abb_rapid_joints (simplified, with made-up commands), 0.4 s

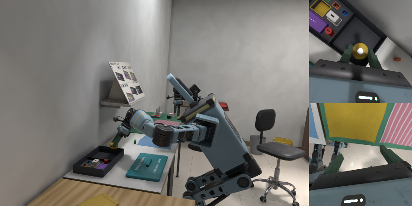R joints 146 83 -72 130 -63 114 -150, 343 -375 923, 0 1 -100, 38 -92 -1, 110. L joints 136 63 -89 110 65 -87 75, 603 382 855, 49 25 -84, 47 -88 2, 45. Torso joints 225. Base. Camera 43 1698 1352, 23 -96 -16, -97 -25 6
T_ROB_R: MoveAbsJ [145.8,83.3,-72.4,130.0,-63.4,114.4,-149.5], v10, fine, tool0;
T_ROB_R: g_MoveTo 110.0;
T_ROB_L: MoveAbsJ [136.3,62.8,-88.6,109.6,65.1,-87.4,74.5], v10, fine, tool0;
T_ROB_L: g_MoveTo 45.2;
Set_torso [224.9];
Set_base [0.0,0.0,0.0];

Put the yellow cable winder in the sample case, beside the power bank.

T_ROB_R: MoveAbsJ [145.9,83.3,-72.3,129.9,-63.2,114.6,-149.4], v10, fine, tool0;
T_ROB_L: MoveAbsJ [136.7,66.7,-89.2,96.1,66.4,-85.3,66.1], v300, fine, tool0;
T_ROB_L: g_MoveTo 35.4;
Set_torso [223.9];
